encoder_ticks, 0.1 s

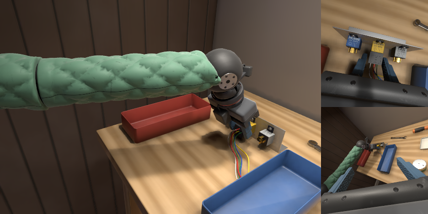R joints 29 55 -47 127 42 -32 -135, 687 -131 327, 62 68 -39, 53 -73 -43, 110. L joints 37 20 -35 66 23 -63 24, 994 250 37, 50 0 -87, 0 -100 0, 38. Torso joints 888. Camera 554 -68 373, 46 75 -48, 85 -52 0
2377,2678,1511,3496,2527,1685,514,110,2474,2278,1650,2804,2314,1333,2316,38,888

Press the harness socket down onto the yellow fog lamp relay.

2377,2678,1510,3495,2528,1686,514,110,2474,2278,1650,2805,2313,1336,2317,0,888
